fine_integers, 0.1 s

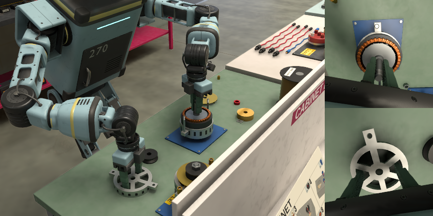R 541 -325 27, 0 0 -100, -24 97 0, 68. L 544 11 115, 0 0 -100, 97 -26 -1, 15. Base. Camera 1195 -890 784, -58 64 -51, 76 65 -5
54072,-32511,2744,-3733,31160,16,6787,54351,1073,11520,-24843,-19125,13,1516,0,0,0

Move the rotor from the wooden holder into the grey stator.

54015,-32364,2844,-3733,31154,17,4787,54219,1094,11320,-24845,-19126,150,3616,-4,21,-2
